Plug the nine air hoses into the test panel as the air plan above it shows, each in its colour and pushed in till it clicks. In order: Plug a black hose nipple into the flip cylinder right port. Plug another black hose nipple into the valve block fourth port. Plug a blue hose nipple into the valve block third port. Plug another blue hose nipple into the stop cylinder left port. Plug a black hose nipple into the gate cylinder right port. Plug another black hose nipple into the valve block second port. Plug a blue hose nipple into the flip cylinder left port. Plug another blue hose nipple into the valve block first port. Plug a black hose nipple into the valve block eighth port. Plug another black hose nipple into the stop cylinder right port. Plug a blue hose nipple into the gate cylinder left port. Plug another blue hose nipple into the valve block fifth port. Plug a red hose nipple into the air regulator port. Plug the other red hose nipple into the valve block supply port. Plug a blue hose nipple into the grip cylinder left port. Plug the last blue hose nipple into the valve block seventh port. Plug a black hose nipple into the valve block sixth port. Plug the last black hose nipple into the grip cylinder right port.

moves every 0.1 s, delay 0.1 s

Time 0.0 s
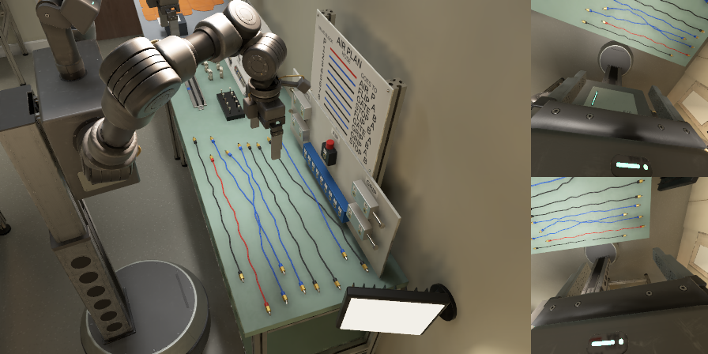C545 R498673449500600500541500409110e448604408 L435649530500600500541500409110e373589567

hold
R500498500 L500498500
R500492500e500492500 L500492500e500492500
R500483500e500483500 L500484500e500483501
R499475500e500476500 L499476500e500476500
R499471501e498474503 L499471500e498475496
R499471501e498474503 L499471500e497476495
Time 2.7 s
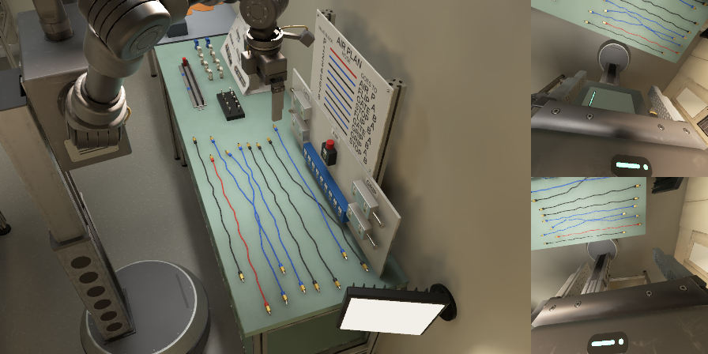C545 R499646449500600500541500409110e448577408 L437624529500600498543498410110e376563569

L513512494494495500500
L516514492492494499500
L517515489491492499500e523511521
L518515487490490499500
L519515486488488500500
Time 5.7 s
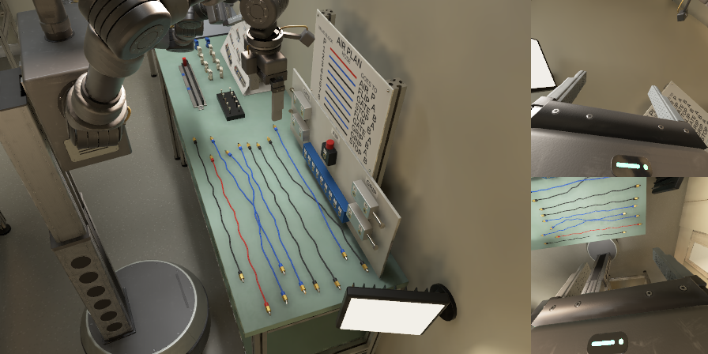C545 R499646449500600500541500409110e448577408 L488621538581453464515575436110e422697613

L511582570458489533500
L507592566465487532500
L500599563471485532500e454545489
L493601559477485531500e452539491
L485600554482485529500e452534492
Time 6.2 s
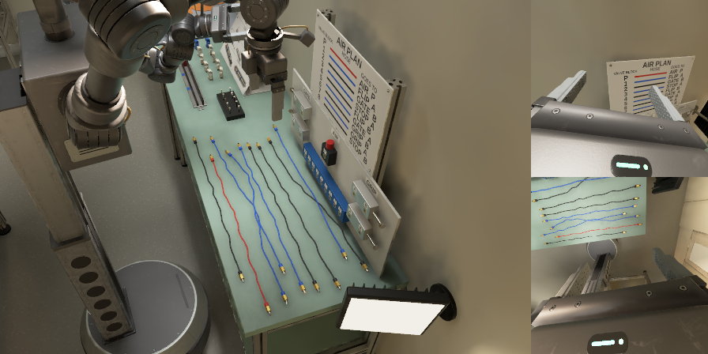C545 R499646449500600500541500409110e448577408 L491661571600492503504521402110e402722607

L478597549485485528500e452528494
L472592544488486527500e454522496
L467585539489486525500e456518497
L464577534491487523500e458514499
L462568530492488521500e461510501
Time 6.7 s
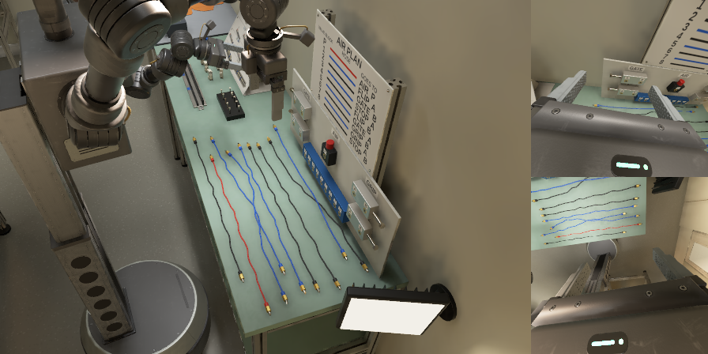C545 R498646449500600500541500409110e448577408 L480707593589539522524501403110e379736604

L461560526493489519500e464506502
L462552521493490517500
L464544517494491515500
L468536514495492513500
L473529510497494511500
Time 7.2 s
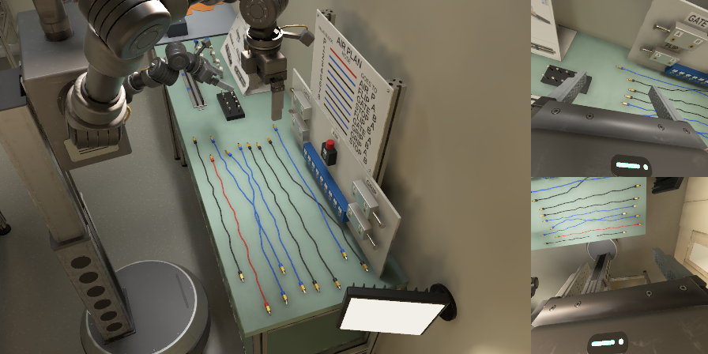C545 R498646449500600500541500409110e448577408 L461735604569567529541498409110e362740603

L478523508498495509500
L483517506498496506500
L489510504498498504500
L494505502499499502500
hold
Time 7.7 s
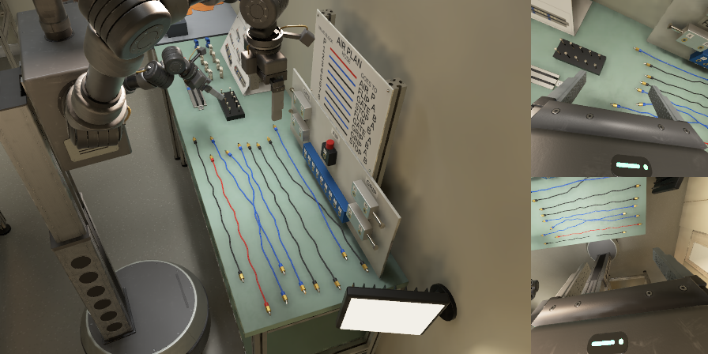C545 R498646449500600500541500409110e448577408 L451746608557576531548500412110e354740604

L500500500
hold
hold
hold
R501501498
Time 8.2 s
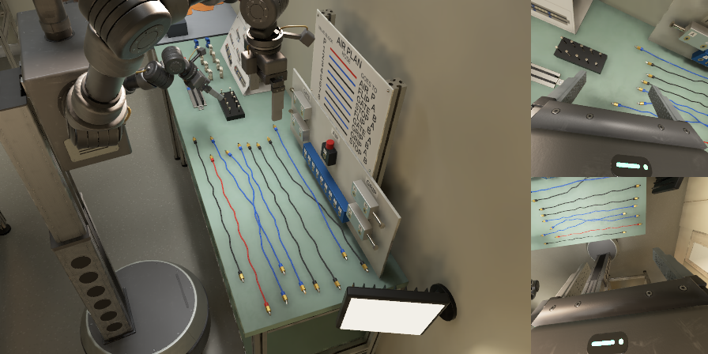C545 R499646449500600500541500409110e448577408 L450746608556577531548500413110e354740604

R503504493500498499500
R506508486501496498500
R510513478501494496500
R512519471501493495500
R514524466501491494500
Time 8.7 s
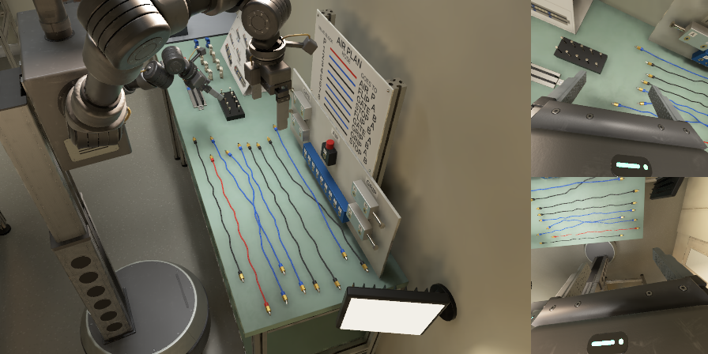C545 R501650444503600501546500411110e449579404 L450746608556577531548500412110e354740604

R515531462501489494500
R516537460501487493500
R515545460501485492500
R513551463501483491500
R510559468501481491500
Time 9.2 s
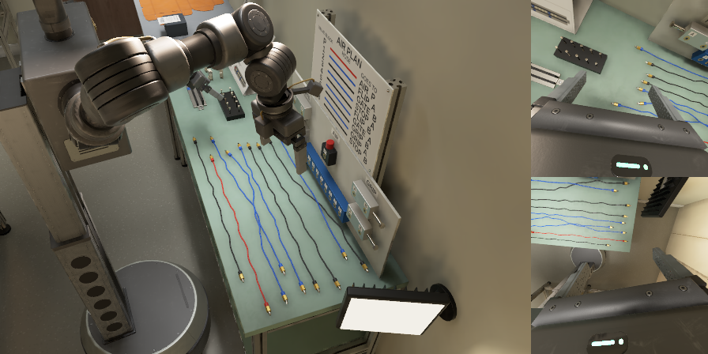C545 R509667425514599505563495423110e449592386 L450746608556577531548500412110e354740604

R507565474500479490500
R504570484500478489500e500560461
R504574497502478487500e500566465
R507574515506481484500e500570470
R512570533511487481500e501572476
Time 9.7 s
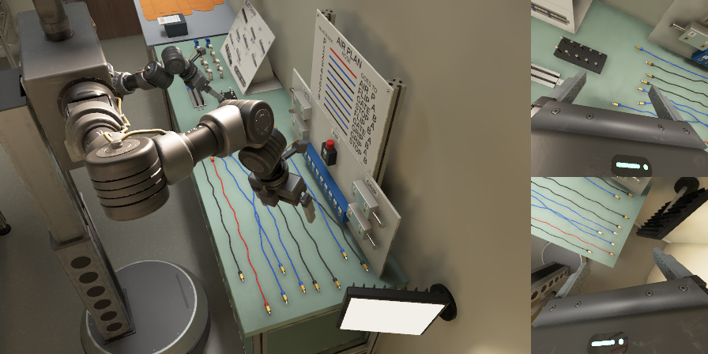C545 R512700417528595515584484449110e449619366 L450746608556577531548500412110e354740604

R515559546516496479500e502570484
R514546552519504480500e502566490
R511536554521509482500e502560496
R505528551520513485500e505556501
R500524546519516489500e506554506 Le500502498
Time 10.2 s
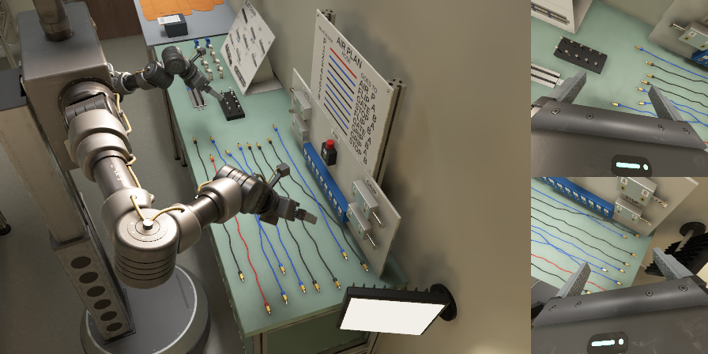C545 R518725439555574539577473443110e451652359 L451746608556577531548500413110e354740604

R495520540517518492500e507552509
R491519534515519496500e508548512
R486519527513519499500e508543514
R483519523511518502500e508540516
R480519518509516505500e507536517
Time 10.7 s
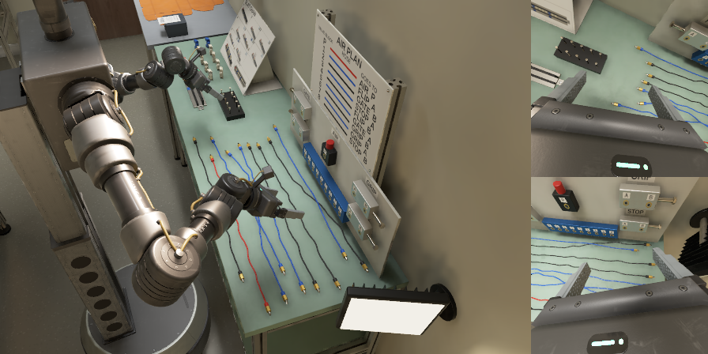C545 R514735456572560536554485417110e454676364 L451746608556577531548500413110e354740604

R480517515507514506500e507530516
R480516511505512507500e506526515
R482515509503510507500e506521514
R485512506502508506500e505518512
R488509505501505504500e504511509
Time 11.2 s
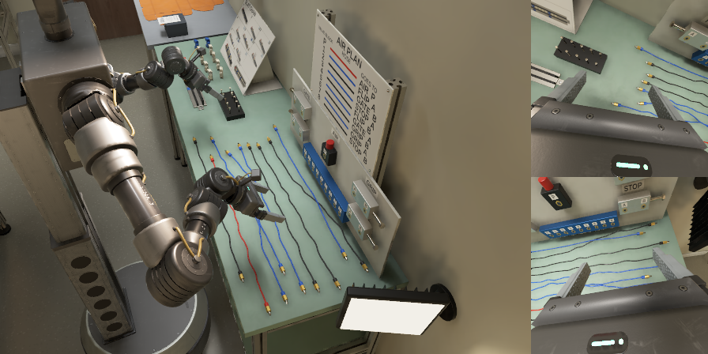C545 R505743462572564526536498407110e457691371 L450746608556577531548500412110e354740604

R492506503501503503500
hold
hold
hold
B500500498
B500500490
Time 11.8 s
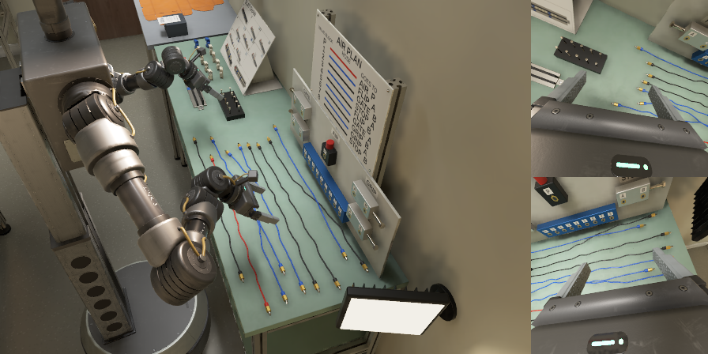C545 R502745463571567524533500405110e459694374 L450746608556577531548500412110e354740604

B500500478
R499500499 L501500499 B500500464
R499500498 B500500451
B500500440
R500500498 L500499498 B500500432
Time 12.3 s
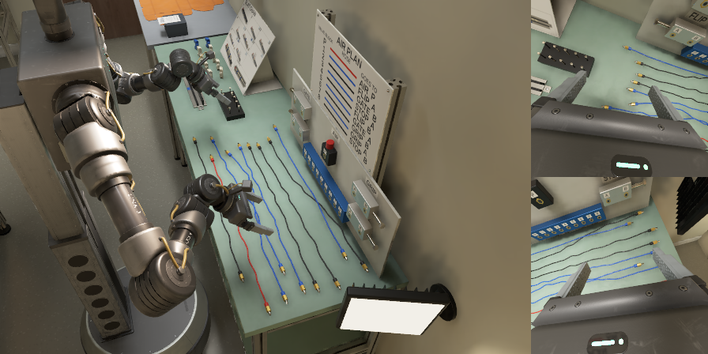C545 R498745450572567518524500403110e447694366 L461746600559577526540500408110e364740604

B500500426
R499500499500501500500 B500500422
L500500500 B500500419
B500500421
B500500423
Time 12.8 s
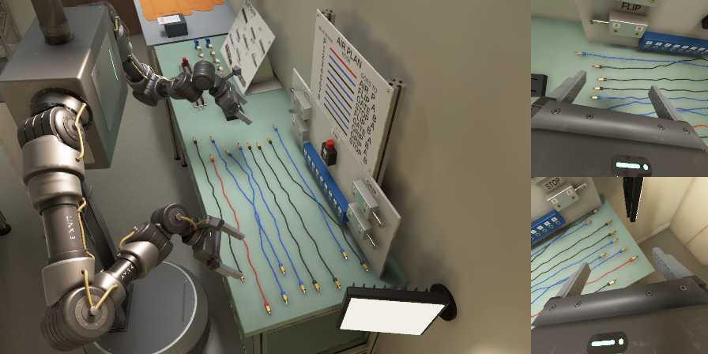C545 R481745416574567498497500400110e409694348 L485746570564577509515500401110e393740601

B500500430
B500500439
R501499501 B500500448
L500500502 B500500459
B500500473
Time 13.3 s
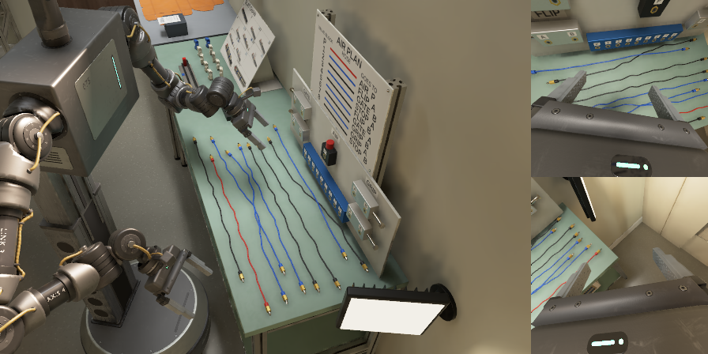C545 R459745390572567480473500404110e373695342 L499746539564577494491500400110e418740590

R501500501 B500500486
R502500502500499500500 L499500502 B506500496
B520500500
L502501501 B536500501
R505503499 B545500500
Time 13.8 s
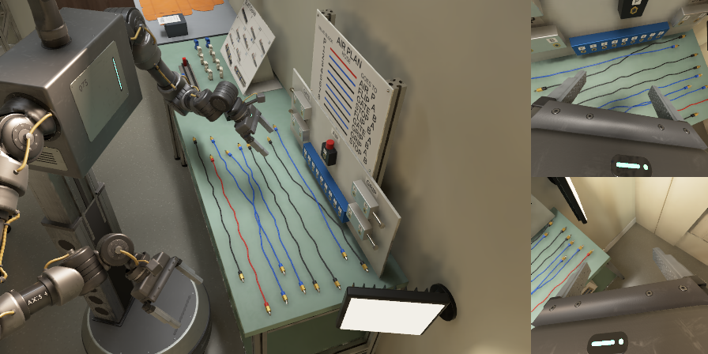C545 R456744385571566476468500405110e368694341 L503745532564576490485500401110e425740587

B544500500
B533500500
B516500501
B503500508
B498500520
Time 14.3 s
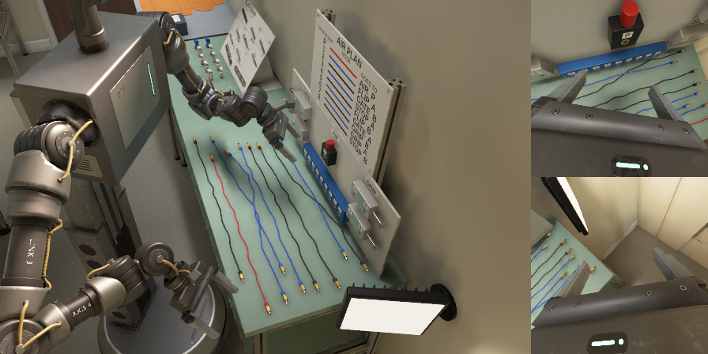C545 R477746380570567477469500405110e386694336 L524747527563577491485500401110e443740582

L494497503 B499500536
R504501500 B500500549
R508503500 B501500561
R505502501 L504503501 B501500570
B500500576
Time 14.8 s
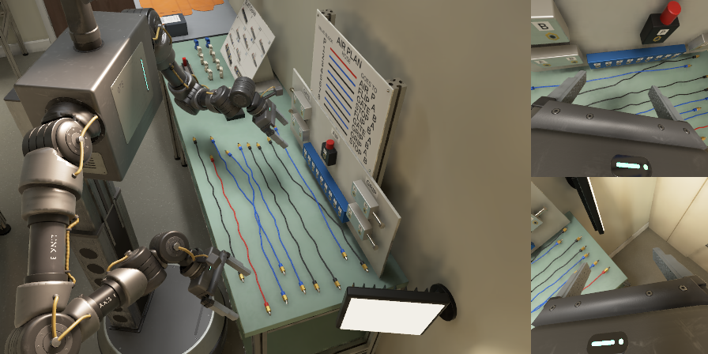C545 R489745394573567487482500402110e407693338 L515746545564577499499500400110e429740590

R496497502 L495498502 B499500578
B499500576
B500500573
B500500566
B500500557
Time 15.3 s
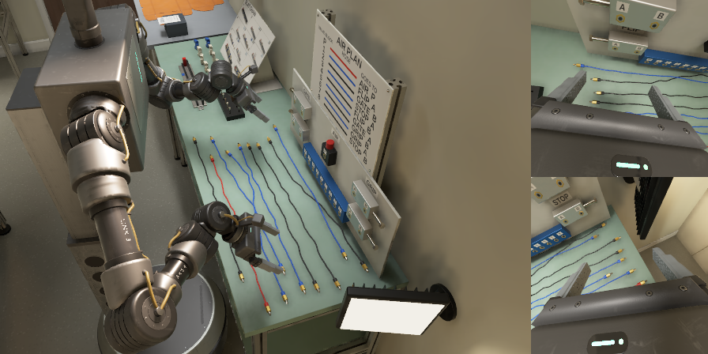C545 R510745426574567507509500400110e447694350 L495746579562577516526500403110e401740598

B500500544
R498499499 B500500531
L500499499 B500500515
R500500497 L502500498
hold
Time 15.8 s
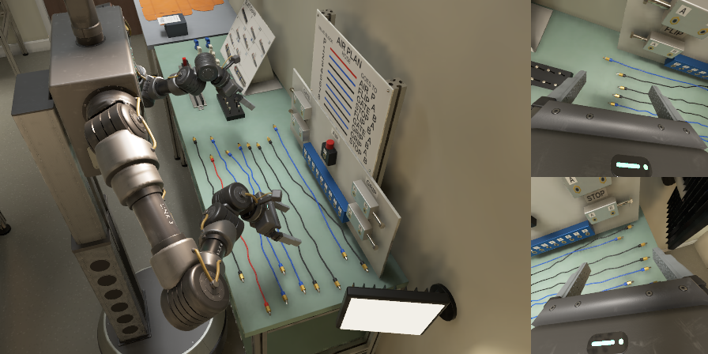C545 R518745445573567517523500403110e467693360 L481746594559577525539500408110e385740599

hold
hold
hold
hold
Re506496502
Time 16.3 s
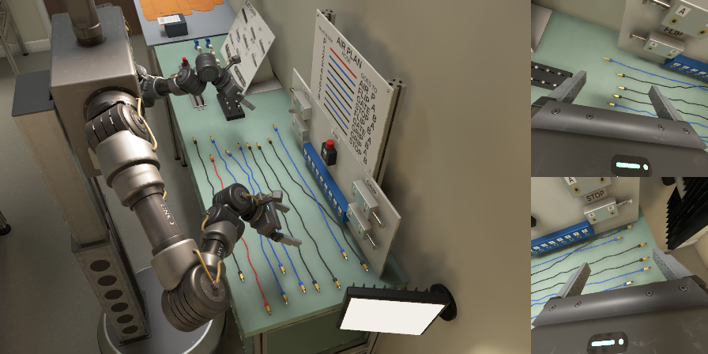C545 R518745444573567517523500403110e466693360 L482746594559577525539500408110e386740599

Re510493503
Re513492504
Re513493505
Re514494506
Re514494507
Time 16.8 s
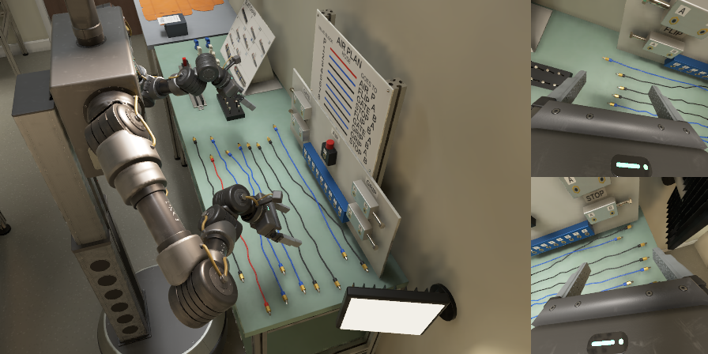C545 R518745444572567517523500403110e471690361 L482746594559577525539500408110e386740599

Re515494508
Re515494509
Re516495510
R500500501500500500460e516496511 L500500500500500500460
R502501500500502501460e516494511 L501501499499498500460
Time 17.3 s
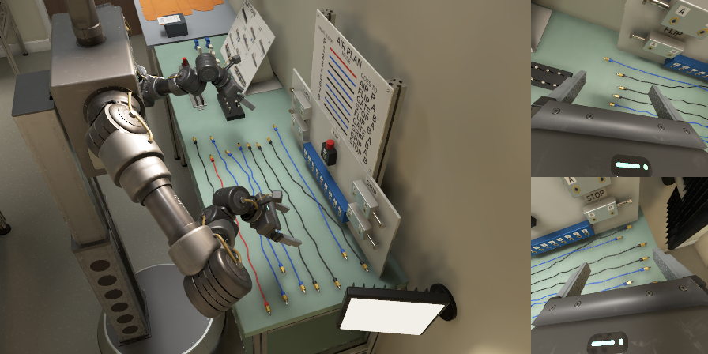C545 R518745444572567517523500403110e478687365 L482746594559577525539500408110e386740599

R504503498500505502460e516491510 L501503498499495501460
R509508495501511503460e517493512 L502508496498489502500
R514513492501518503460e515508519 L504513495496483503460
R516514493501519504465e513529528 L504515494495480502460
R513514494502517506500e500547528 L504514494496482502462
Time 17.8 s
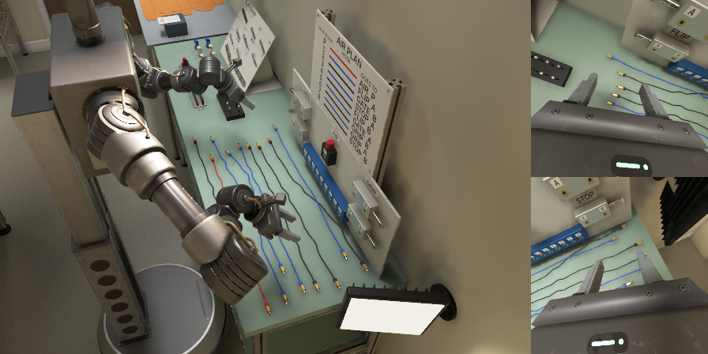C545 R521748443572569509510502401051e485685371 L483749593554578531551499414068e390735608

R509514494503514507500e485552519 L502511495497484502500
R508513493503513507500e477547511 L502510494497486502500
R510513491502514507500e479537510 L501510493496485502500
R515517490503519508500e486531515 L503515491495479503500
R519522489503525509500e491529521 L506520490494473504500
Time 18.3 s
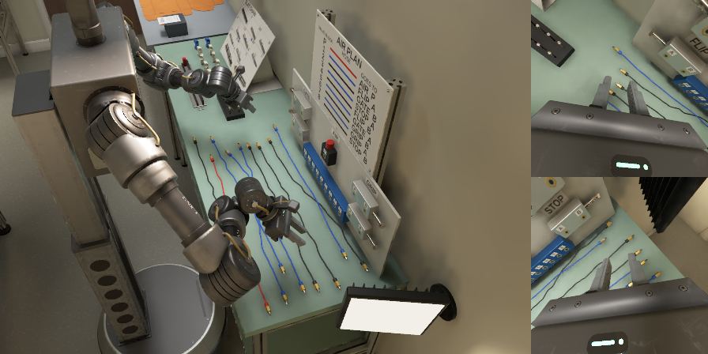C545 R526754440564576495485506401030e480707380 L484755590541582540573496432030e400731611

R522525489504529511500e492530526 L507524487492470503500
R521524489503529511500e493529530 L507523487491471501500
R520525489503529510500e494529535 L506524487491471500500
R519525490503528509500e496527539 L506525490492472500500
R521530491503528508500e496527546 L506529494493471501500
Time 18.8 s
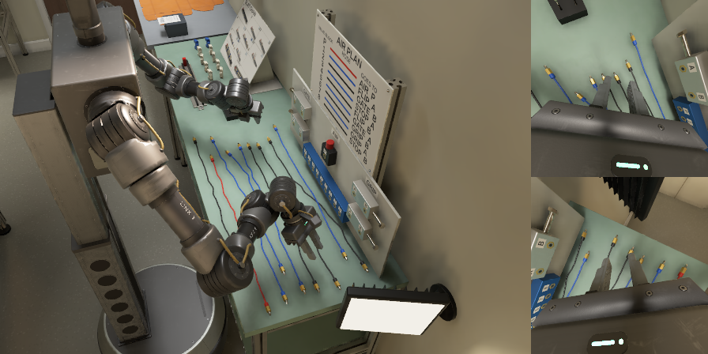C545 R536765435543587474442504418030e476721393 L487765584519588543596493473030e413734600

R523533493503527506500e497525551 L506532498495471503500
R523534495502523504500e498520553 L506533502497473506500
R522531496501519502500 L504532505499477507500
R519529497500515500500 L503529508500481505500
R517526498500513499500 L503527508501485502500
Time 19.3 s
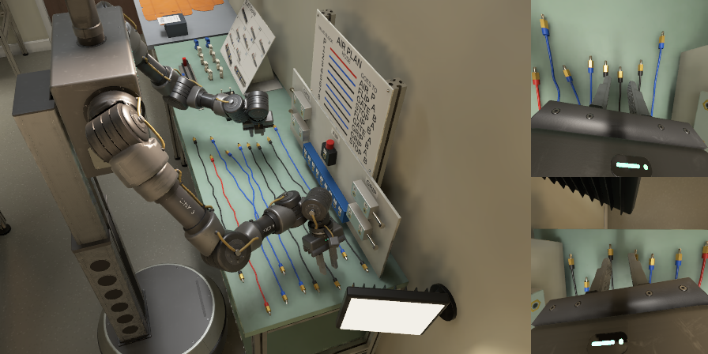C545 R546781431520592465414499449030e474732417 L490780584494592539598499519030e421735588

R513520499499510499500 L503520507500489500500
R510512500499507498500 L502514505500493499500
R507505500499503498500
L500502500
hold
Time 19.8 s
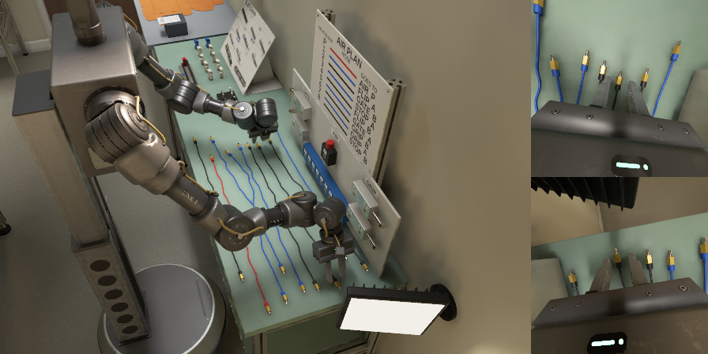C545 R551790431514591462407499464030e476732433 L491790587485591538593500536030e425735583

R500499500 L499500500500500500500
hold
hold
hold
hold
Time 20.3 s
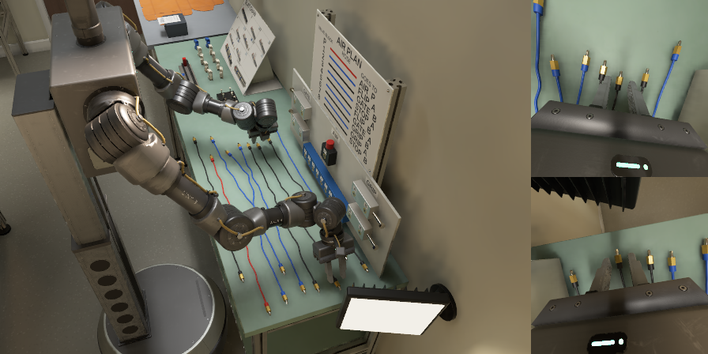C545 R551790431515591462407500463030e476732433 L491790587485591538593500536030e425735583

R501503500500500500494 L501503500500500500495
R502507501500501500500 L501508501500499500500
R503513502 L502514501
R503517502500502500500 L502518501
R502517501 L501517501
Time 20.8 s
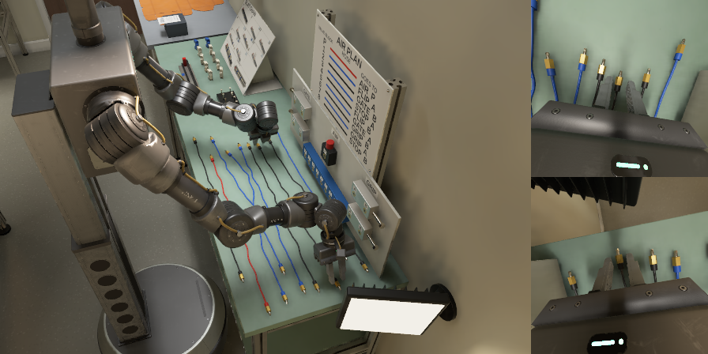C545 R552793431514591462407500464024e476732436 L491793587485591538593500537025e425736581

R500515501 L500515500
R499511500 L499510500
R499507500 L499507500
hold
L500505500
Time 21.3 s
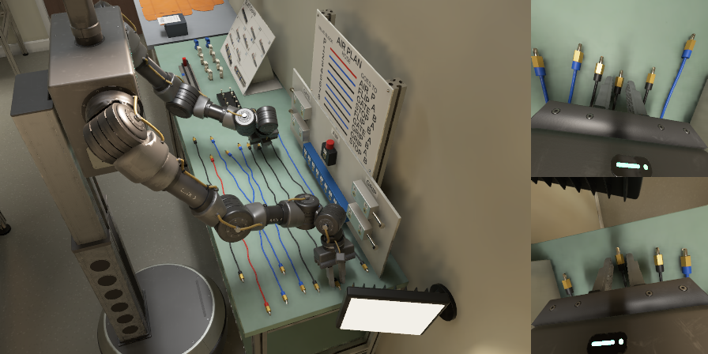C545 R553798432515591462406501465024e476732440 L492798587485591538593500537024e426736578

hold
hold
R498504501 L500503499
R498501503500500501476 L500501499500500500475
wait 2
L500501499
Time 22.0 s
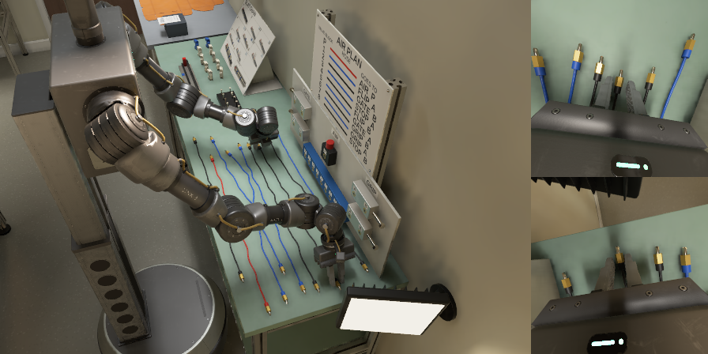C545 R553798432514591461406500465013e476732440 L492798587485591538593500537022e426736578

hold
hold
hold
hold
R500495500500499500500 L500494499500501500500
R500486500500497500500 L500486499500502500500
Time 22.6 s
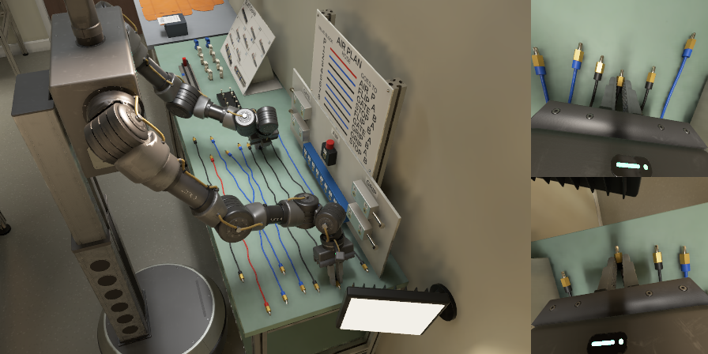C545 R552798432514591462406500465012e476732440 L492798587485591538593500537012e426736578

R498472501500494500500 L500473498500506500500
R493461504500489500500 L496462496500511500500
R482459509500483499500 L489460492500520500500
R469463514500476500500 L483464488500527500500
R459471518500472501500 L478471484500531500500
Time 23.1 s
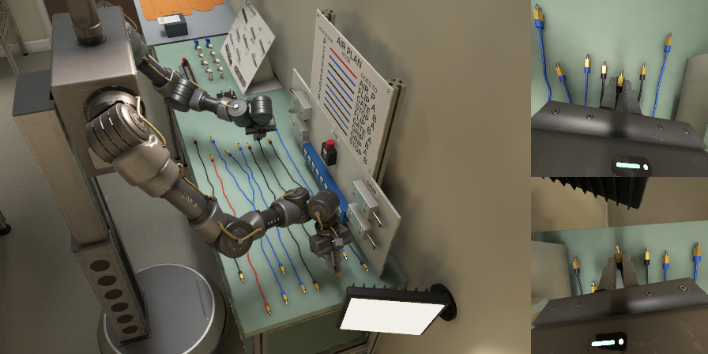C545 R548783435522591465414501449012e475733427 L490783585493591540598499518012e422736586

R456475520500470502500e487492442 L477474482500533499500
R455479524501470502500e487493454 L478477482500534499500
R457479529501471501500e490492465 L480479482500533500500
R460482541500472501500 L487482482501531501500
R466486553500473501500 L496485482501528502500
